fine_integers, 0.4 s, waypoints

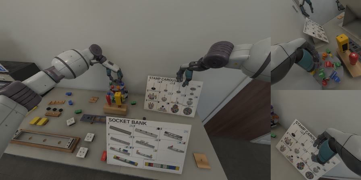R 686 -317 1089, -1 0 -100, 100 8 -1, 35, tips 21 30 153, 34 86 155, 9 86 155. L 812 168 1014, 0 0 -100, 0 100 0, 20, tips 23 -40 153, 34 -77 154, 9 -82 154. Base. Head 0 42. Camera 194 0 1458, 74 0 -67, 0 -100 0
68591,-31738,108855,-21209,-23026,111,3524,2147,3032,15296,3392,8573,15479,925,8618,15461,81166,16767,101362,60,31391,38,1956,2263,-3967,15293,3413,-7698,15396,886,-8227,15427,0,0,0,-4,7341

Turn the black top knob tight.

68687,-31775,108787,-21206,-23021,118,3536,2157,3018,15332,3395,8608,15481,925,8648,15467,81343,16758,101281,42,31400,41,2236,2323,-3863,15299,3398,-7793,15406,884,-8319,15431,-5,19,-1,-9,7337
